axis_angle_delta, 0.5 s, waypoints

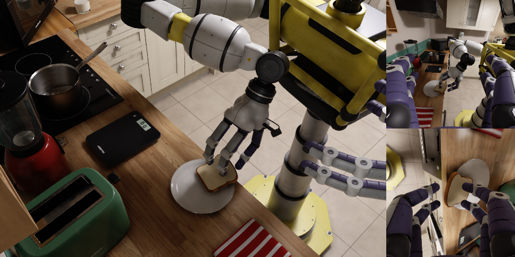R 474 35 39, 47 10 -88, 86 18 48, 63, tips 29 -43 235, 29 46 235, -29 45 235, -29 -46 235. L 403 316 430, 16 -98 -7, -98 -17 6, 202, tips 29 117 235, 29 -117 234, -29 -117 234, -29 117 234. Camera 915 554 949, -35 -57 -75, -85 52 0

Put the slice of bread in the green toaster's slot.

right position: -0.7 -0.2 -0.2; rotation: 0.20 -0.89 0.40 4.9; gripper: 4.8; thumb: 0.0 0.6 0.0; index: 0.0 -1.0 -0.1; middle: 0.0 -0.8 -0.1; ring: 0.0 1.0 -0.1
left position: 0.0 0.0 0.0; rotation: 0.82 0.56 0.13 0.1
